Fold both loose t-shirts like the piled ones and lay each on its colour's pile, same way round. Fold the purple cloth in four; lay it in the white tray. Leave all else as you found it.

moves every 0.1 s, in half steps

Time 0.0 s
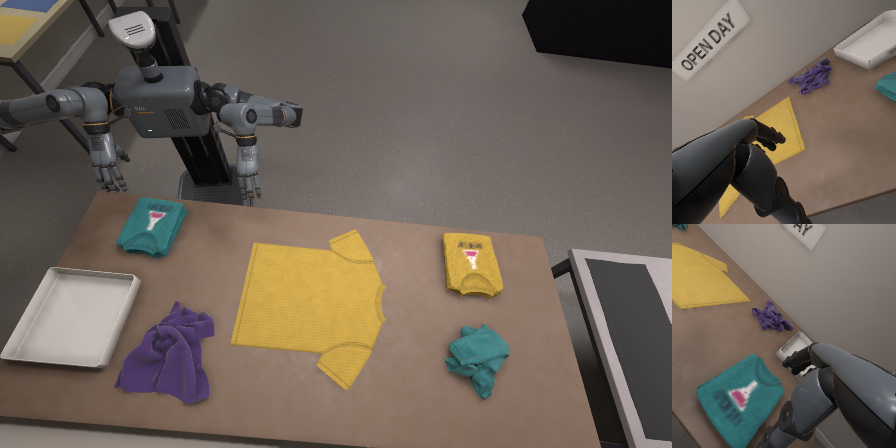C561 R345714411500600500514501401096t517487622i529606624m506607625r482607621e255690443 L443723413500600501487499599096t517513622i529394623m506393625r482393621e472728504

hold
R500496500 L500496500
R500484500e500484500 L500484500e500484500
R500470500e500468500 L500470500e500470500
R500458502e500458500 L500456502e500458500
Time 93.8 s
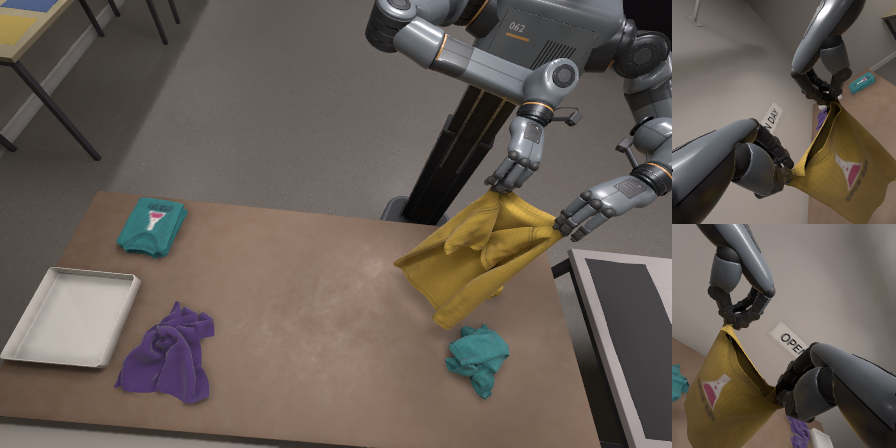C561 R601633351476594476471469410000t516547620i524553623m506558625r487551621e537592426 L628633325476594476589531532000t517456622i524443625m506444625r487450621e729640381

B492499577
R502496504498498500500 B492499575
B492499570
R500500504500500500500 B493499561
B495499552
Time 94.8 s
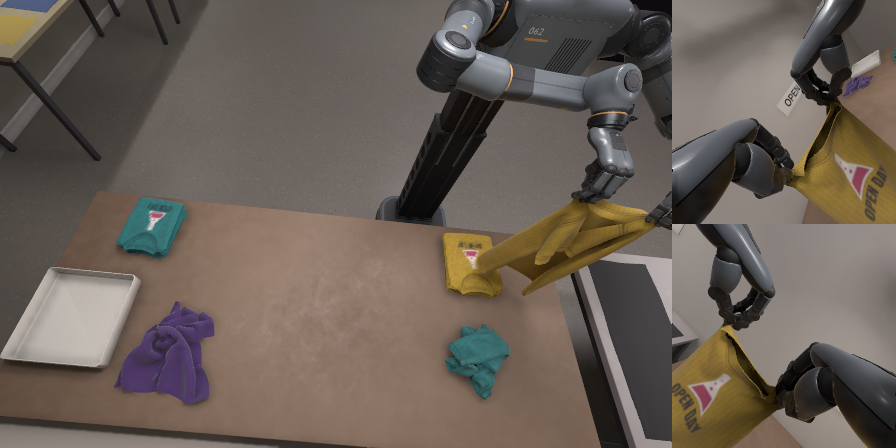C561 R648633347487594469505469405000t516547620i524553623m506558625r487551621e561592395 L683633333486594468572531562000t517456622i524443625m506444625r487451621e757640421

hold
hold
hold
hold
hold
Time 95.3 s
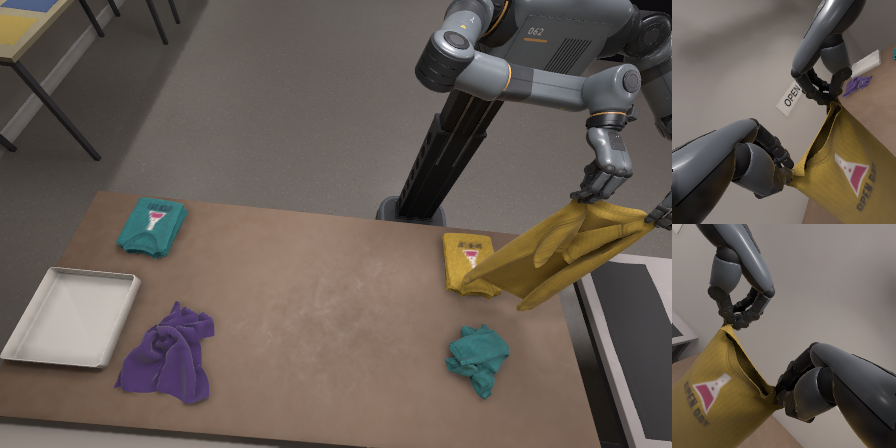C561 R647633347487594469505469405000t516547620i524553623m506558625r487551621e561592395 L682633332486594469572531562000t517456622i524443625m506444625r487451621e757640421

hold
hold
hold
hold
hold
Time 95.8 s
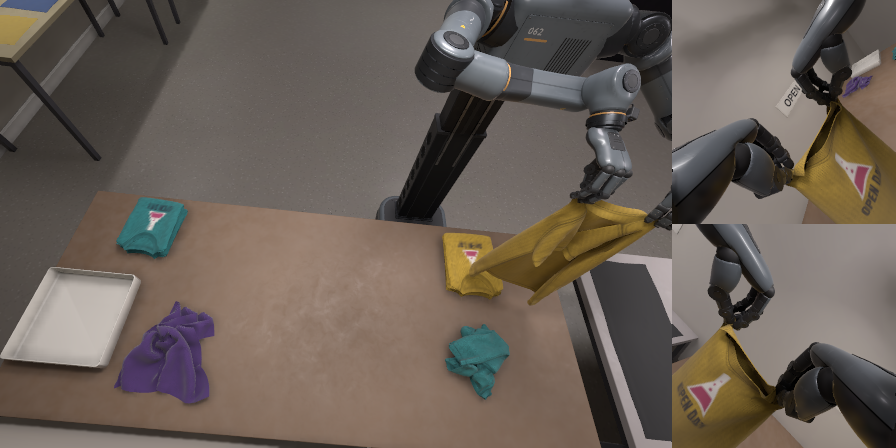C561 R647633347487594469505469405000t516547620i524553623m506558625r487551621e561592395 L682633332486594469572531562000t517456622i524443625m506444625r487451621e757640421

R492500497502496500500 L494500501502496500500
R483500492502492500500 L486500502504492500500
R471500487504488498500 L473500503504488498500
R462500481506484497500 L468500502506484497500
R458502481508482497500 L464500502506484497500
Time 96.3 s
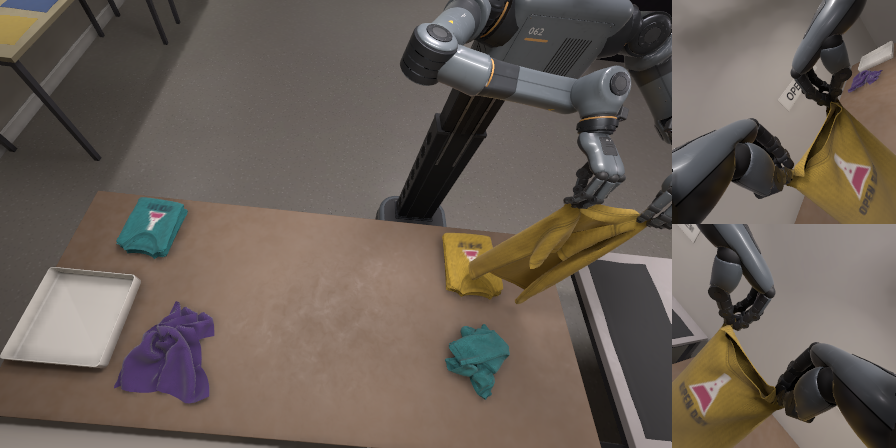C561 R641633344491595471514473405000t516547620i524553623m506558625r487551621e553592400 L677633333491595471566527570000t516456622i524443625m506444625r487451621e755640417

R460502481506482499500 L464500502506484499500
R462502479506482499500 L468502502508482499500
R464500480506482499500 L470502502508482499500
R464500480508484499500 L470502502506484499500
R464500482506484499500 L470502502506484499500
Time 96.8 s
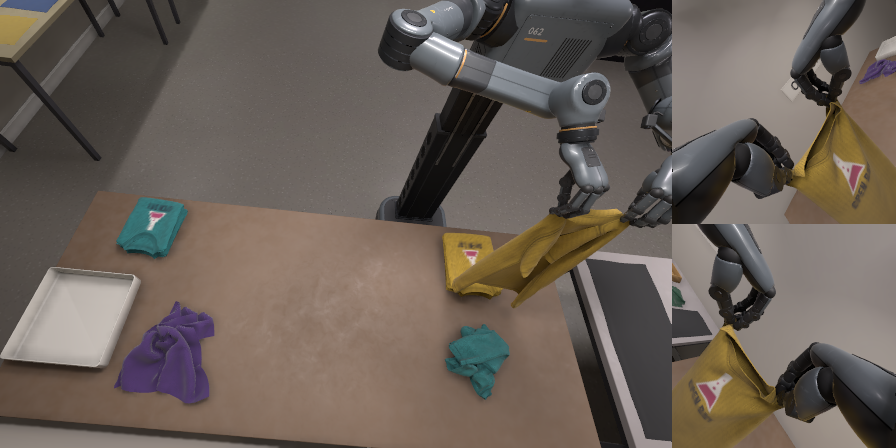C561 R632634339496597476528478406000t516547620i524553623m506558625r487551621e543592409 L669634333496597476555522580000t516456622i524443625m506444625r487451621e748640409

R470500484506486499500 L474500501506486499500
R477500489504490498500e486490518 L480500502504490498500
R489500495e495490509
hold
hold
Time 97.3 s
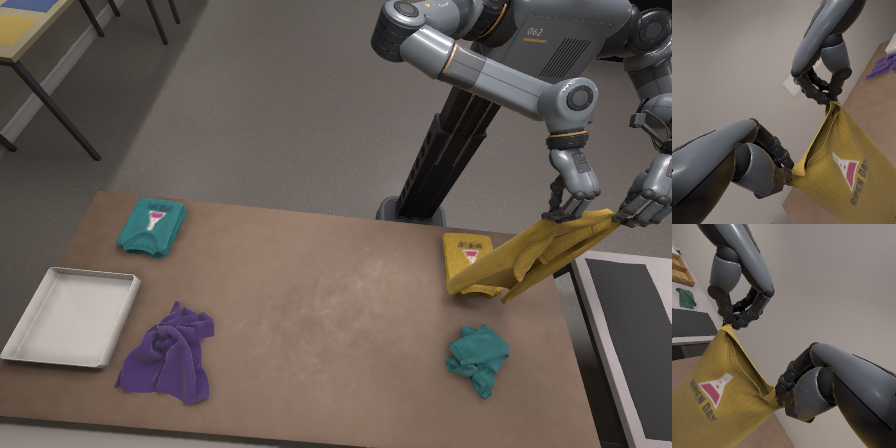C561 R627634337498598479535481408000t516547620i524553623m506558625r487551621e539590414 L665634334498598479549519585000t516456622i524443625m506444625r487451621e744639405

L502498500
R500498500
hold
hold
hold
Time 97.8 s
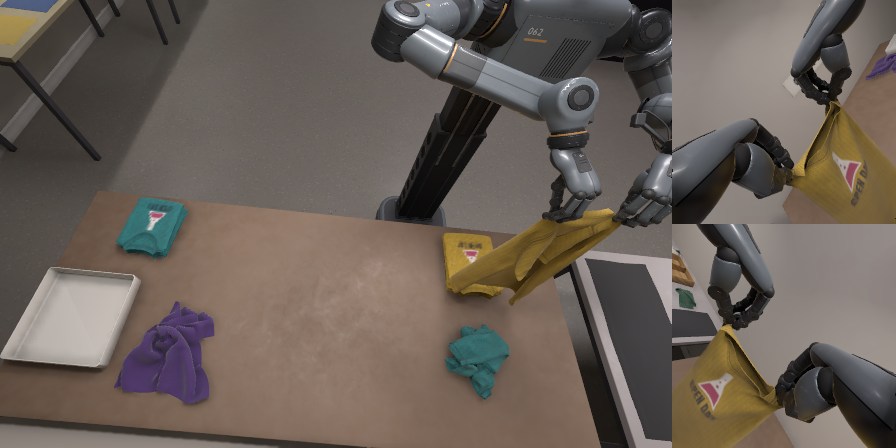C561 R627634337498598479535481408000t516547620i524553623m506558625r487551621e539590414 L665634334498598479549519585000t516456622i524443625m506444625r487451621e744639405

hold
hold
hold
hold
hold
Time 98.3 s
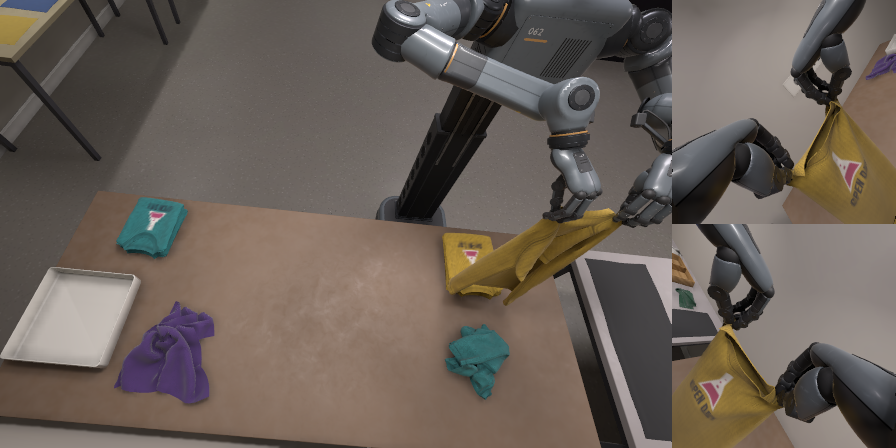C561 R628634337498598479535481408000t516547620i524553623m506558625r487551621e539590414 L665634334498598479549519585000t516456622i524443625m506444625r487451621e744639405

hold
hold
hold
hold
hold
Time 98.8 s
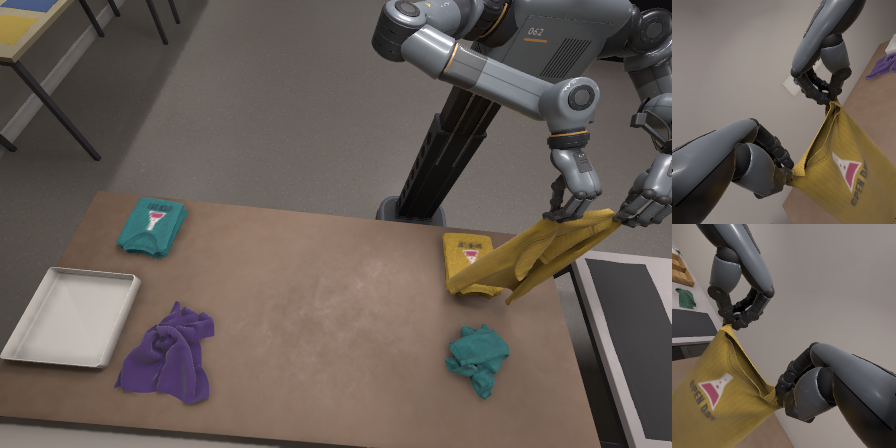C561 R628634337498598479535481408000t516547620i524553623m506558625r487551621e539590414 L665634334498598479549519585000t516456622i524443625m506444625r487451621e744639405

hold
hold
hold
hold
hold
